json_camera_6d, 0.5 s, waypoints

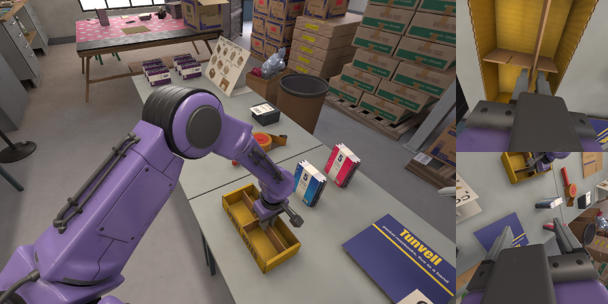R 392 110 360, -38 26 89, -24 -95 18, 78. L 125 231 694, 0 74 67, 88 -32 34, 18. Base. Head 26 43. Camera 699, 0 -74 -68
{"right": {"position": [0.392, 0.110, 0.360], "rotation": [-0.893, 0.149, -0.425, -0.243, -0.954, 0.176], "gripper": 0.078}, "left": {"position": [0.125, 0.231, 0.694], "rotation": [-0.467, -0.592, 0.657, 0.884, -0.317, 0.344], "gripper": 0.018}, "base": [0.000, 0.000, 0.000], "head": [0.455, 0.743]}

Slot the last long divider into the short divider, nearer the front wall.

{"right": {"position": [0.492, 0.210, 0.394], "rotation": [-0.956, -0.232, -0.180, 0.120, -0.869, 0.479], "gripper": 0.078}, "left": {"position": [0.057, 0.168, 0.674], "rotation": [-0.467, -0.591, 0.657, 0.884, -0.316, 0.344], "gripper": 0.018}, "base": [0.000, 0.000, 0.000], "head": [0.455, 0.743]}
